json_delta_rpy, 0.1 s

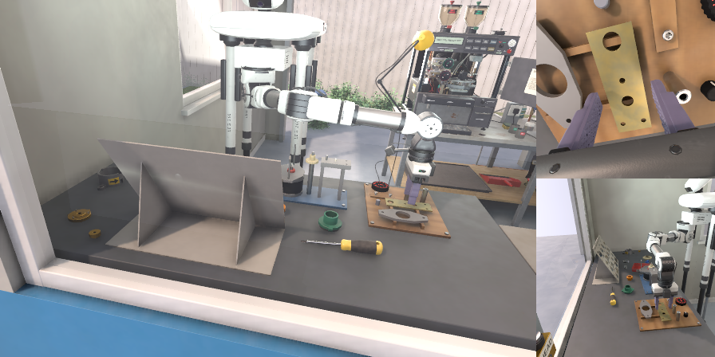R 561 574 54, 0 0 -100, -100 -1 0, 55. Base. Camera 1536 324 517, -89 -18 -43, -22 97 4

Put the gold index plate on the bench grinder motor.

{"arm": {"position": {"x": 1.1, "y": 0.0, "z": -6.9}}}
